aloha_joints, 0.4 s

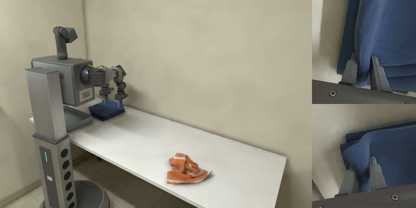R joints 84 -12 -130 38 -56 30 66, 629 -30 63, -3 7 -100, -99 11 4, 18. L joints 85 1 -127 42 -58 27 42, 649 150 63, -4 -6 -100, -99 11 4, 20. Torso joints 806. Base. Camera -994 -1168 850, 84 40 -36, 44 -90 4
[1.482, 0.024, -2.218, 0.728, -1.019, 0.476, 0.739, 0.18, 1.468, -0.205, -2.274, 0.655, -0.978, 0.516, 1.158, 0.17, 0.806, 0.000, 0.000, 0.000]

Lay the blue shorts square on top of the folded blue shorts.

[1.506, 0.061, -2.174, 0.792, -0.999, 0.403, 0.756, 0.42, 1.500, -0.174, -2.231, 0.724, -0.974, 0.423, 1.174, 0.41, 0.806, 0.000, 0.000, 0.001]
